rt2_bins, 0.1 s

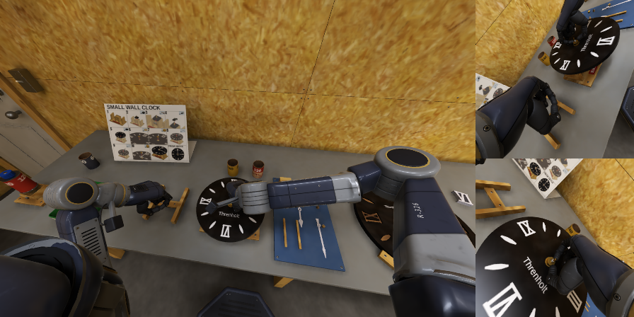R 408 68 106, -1 2 -100, 89 46 0, 4, tips 19 33 107, 20 59 108, 7 45 63, -10 43 56, -22 42 50. L 331 302 144, 0 0 -100, -82 57 0, 0, tips 17 -39 105, 20 -51 108, 7 -44 68, -10 -41 60, -22 -40 55. Base. Camera 114 11 634, 70 10 -70, 15 -99 0

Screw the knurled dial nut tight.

0 128 128 128 128 128 128 255 126 122 130 127 132 130 128 128 128 128 128 128 128 128 128 128 128 128 128 128 128 254 128 128 128 128 128 128 128 128 128 128 128 128 128 128 128 128 128 128
